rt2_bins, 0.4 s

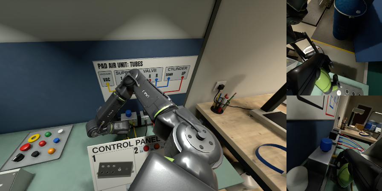R 370 -330 39, 14 -43 -89, -73 -65 20, 1, tips 16 36 105, 18 59 107, 7 45 62, -10 43 56, -22 42 51. L 398 301 352, 56 39 -73, 82 -13 56, 12, tips 18 -28 106, 17 -66 108, 7 -44 74, -10 -40 66, -21 -39 60. Base. Head -56 36. Camera 69 -70 575, 45 -67 -59, -83 -56 0

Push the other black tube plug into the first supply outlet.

0 125 130 127 128 128 128 255 128 125 130 127 130 130 128 128 128 128 128 128 128 128 128 129 127 128 128 128 128 223 128 128 128 128 128 128 128 128 128 128 128 128 128 128 128 128 128 128 128 128
